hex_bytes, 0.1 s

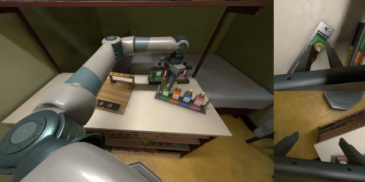R 448 299 77, 0 100 0, -83 0 56, 128. L 217 412 488, 0 100 0, -33 0 94, 39. Base. Head 34 44. Camera 557, 0 70 72, 100 0 0

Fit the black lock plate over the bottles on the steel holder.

80080080080080080000094587E7CF7FB80368FB16800800800800800
